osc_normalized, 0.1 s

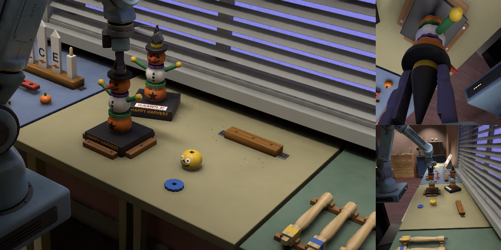R 471 4 215, 0 0 -100, -70 -72 0, 30. Camera -616 -949 817, 73 50 -46, 58 -81 5

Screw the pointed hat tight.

[-0.010, 0.017, 0.000, -0.001, 0.001, -0.314, 1.00]
